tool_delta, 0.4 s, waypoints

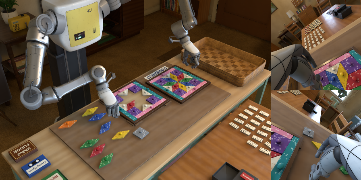R -118 1036 1167, 1 100 -1, 54 -1 -84, 11, tips 16 31 122, 18 70 124, 7 47 80, -11 44 71. L 316 950 1495, 0 100 0, -76 0 65, 11, tips 17 -32 122, 18 -70 124, 7 -47 80, -11 -44 71. Base. Camera 1092, 0 60 80, 100 0 0

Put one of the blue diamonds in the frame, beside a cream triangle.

R441521514501499515499t500500500i500500500m500500500r500500500 L500500500500500500501t500500500i500500500m500500500r500500500 B500500500
